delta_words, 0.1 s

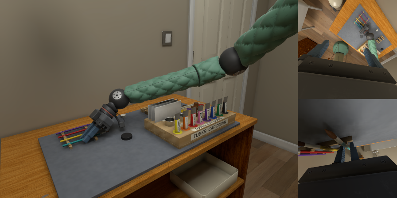R -265 373 674, -64 62 -46, 59 0 -81, 17. L -305 -221 533, 0 100 0, 45 0 89, 110. Camera 403, -1 31 95, 100 3 0

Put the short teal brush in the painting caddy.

R right 1 tipaway 0 close 7 L right 0
